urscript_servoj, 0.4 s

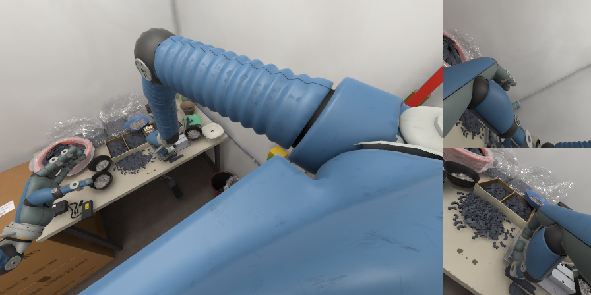R joints 97 -16 -5 78 -2 23 11, 793 -125 21, 8 1 -100, 99 14 8, 0, tips 30 62 176, 33 89 179, 11 71 105, -18 68 93. L joints 92 26 10 89 -74 85 93, 682 175 290, 8 -99 13, -100 -8 -3, 154, tips 26 17 196, 37 -167 199, 7 -168 200, -22 -169 194. Torso joints 408. Camera 85 -43 817, 51 -39 -77, -60 -80 1
servoj([1.6921, -0.2709, -0.0918, 1.3624, -0.0313, 0.4039, 0.1995]) # right
rq_move(255) # right
set_thumb([0.030, 0.062, 0.176]) # right
set_index([0.033, 0.089, 0.179]) # right
set_middle([0.011, 0.071, 0.105]) # right
set_ring([-0.018, 0.068, 0.093]) # right
servoj([1.6098, 0.4536, 0.1785, 1.5508, -1.2972, 1.4919, 1.6186]) # left
rq_move(0) # left
set_thumb([0.026, 0.017, 0.196]) # left
set_index([0.037, -0.167, 0.199]) # left
set_middle([0.007, -0.168, 0.200]) # left
set_ring([-0.022, -0.169, 0.194]) # left
set_torso([0.408])

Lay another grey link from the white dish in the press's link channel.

servoj([1.6919, -0.2709, -0.0922, 1.3616, -0.0313, 0.4030, 0.1994]) # right
set_thumb([0.030, 0.064, 0.175]) # right
set_index([0.034, 0.086, 0.177]) # right
set_middle([0.011, 0.071, 0.104]) # right
